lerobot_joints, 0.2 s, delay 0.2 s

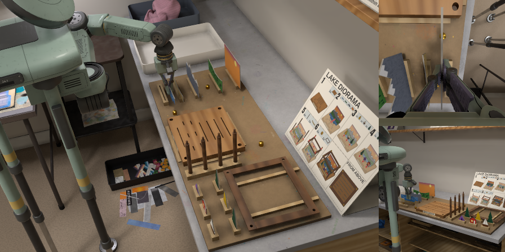R joints -87 108 77 132 68 87 51, 549 95 101, 0 0 -100, -99 14 0, 2. Torso joints 617. Base. Camera 117 -1370 1126, 25 73 -63, 92 -39 -9
{"j1.pos": -86.6, "j2.pos": 108.1, "j3.pos": 77.4, "j4.pos": 132.4, "j5.pos": 68.1, "j6.pos": 86.7, "j7.pos": 50.7, "grip.pos": 2, "t1.pos": 616.7, "forward.pos": 0.0, "left.pos": 0.0, "turn_left.pos": 0.0}

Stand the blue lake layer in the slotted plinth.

{"j1.pos": -70.2, "j2.pos": 107.9, "j3.pos": 76.6, "j4.pos": 132.1, "j5.pos": 67.2, "j6.pos": 86.1, "j7.pos": 34.3, "grip.pos": 0, "t1.pos": 617.8, "forward.pos": -0.1, "left.pos": -0.1, "turn_left.pos": 0.0}
